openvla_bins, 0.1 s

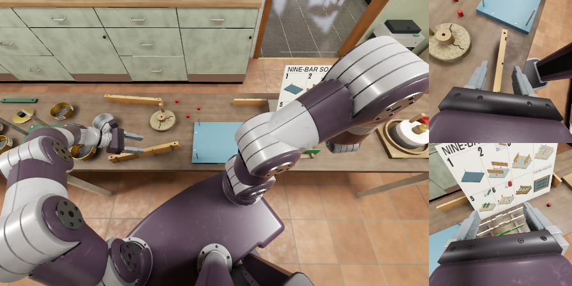R 398 -94 659, 26 -39 88, 96 22 -18, 94. L -323 7 753, 70 16 70, 24 86 -45, 54. Base. Camera 771, 0 -47 -88

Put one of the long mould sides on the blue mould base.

128 128 128 128 128 128 255 132 131 134 128 128 127 103 128 128 128
